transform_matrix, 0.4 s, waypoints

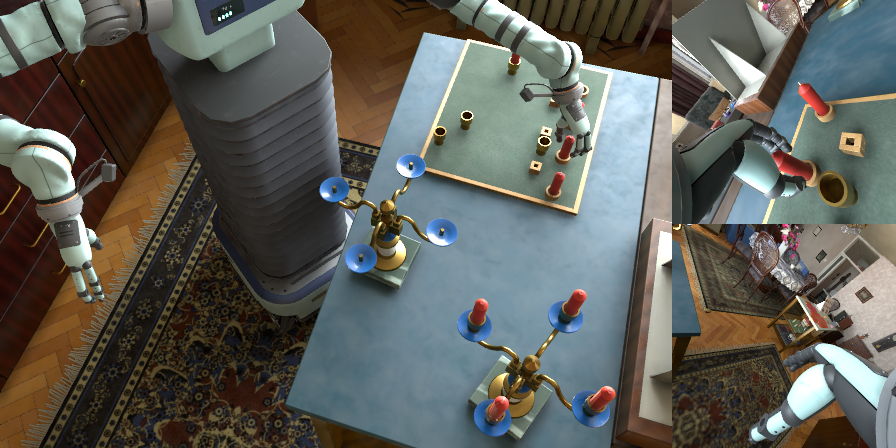R 360 -470 337, 0 0 -100, 90 -43 1, 81, tips 12 -8 104, 17 86 105, 4 87 105. L 526 493 63, 1 0 -100, -100 0 -1, 34, tips 13 -16 105, 20 -63 106, 5 -63 105. Base. Camera 986 -366 1258, -44 24 -87, 57 82 -6
right matrix: 0.428 0.904 0.005 0.360 0.904 -0.428 -0.002 -0.470 0.000 0.005 -1.000 0.337; gripper: 0.081; thumb: 0.012 -0.008 0.104; index: 0.017 0.086 0.105; middle: 0.004 0.087 0.105
left matrix: -0.003 -1.000 0.011 0.526 -1.000 0.003 0.000 0.493 0.000 -0.011 -1.000 0.063; gripper: 0.034; thumb: 0.013 -0.016 0.105; index: 0.020 -0.063 0.106; middle: 0.005 -0.063 0.105
base: 0.000 0.000 0.000

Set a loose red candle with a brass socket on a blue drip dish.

right matrix: 0.428 0.904 0.005 0.360 0.904 -0.428 -0.001 -0.470 0.001 0.005 -1.000 0.337; index: 0.017 0.087 0.105
left matrix: -0.003 -1.000 0.011 0.526 -1.000 0.003 0.001 0.493 -0.001 -0.011 -1.000 0.063; gripper: 0.024; thumb: 0.013 -0.021 0.105; index: 0.020 -0.057 0.106; middle: 0.005 -0.058 0.105
